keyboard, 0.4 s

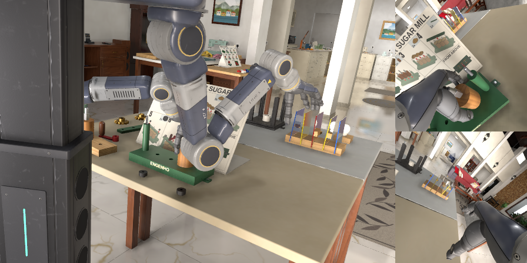R 345 236 1045, 28 94 20, 71 -34 62, 96, tips 15 -12 123, 21 106 124, 4 106 125, -13 107 122, -28 104 102. L 4 389 1058, 0 100 0, -68 0 -73, 73, tips 15 -2 125, 24 -90 125, 7 -90 125, -10 -40 64, -21 -39 56. Base. Camera 479, 3 30 95, 99 -10 0

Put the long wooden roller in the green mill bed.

L> r2 x1 ring 0 0 1 little -1 0 1
